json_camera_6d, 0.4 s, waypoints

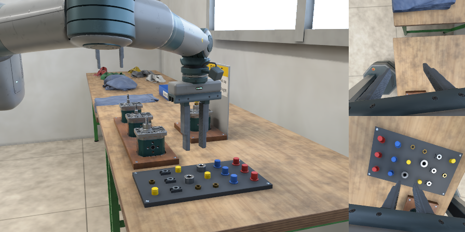R 52 73 876, 1 97 25, -92 11 -38, 36. L -302 -238 1573, 1 97 25, 93 -10 36, 95. Base. Camera 368, -1 -97 -25
{"right": {"position": [0.052, 0.073, 0.876], "rotation": [0.397, 0.229, -0.889, -0.918, 0.107, -0.382], "gripper": 0.036}, "left": {"position": [-0.302, -0.238, 1.573], "rotation": [-0.369, -0.234, 0.899, 0.929, -0.100, 0.356], "gripper": 0.095}, "base": [0.000, 0.000, 0.000]}

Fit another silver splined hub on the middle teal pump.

{"right": {"position": [0.070, 0.101, 0.867], "rotation": [0.448, 0.217, -0.867, -0.894, 0.126, -0.430], "gripper": 0.036}, "left": {"position": [-0.302, -0.238, 1.573], "rotation": [-0.369, -0.234, 0.899, 0.929, -0.100, 0.356], "gripper": 0.095}, "base": [0.000, 0.000, 0.000]}
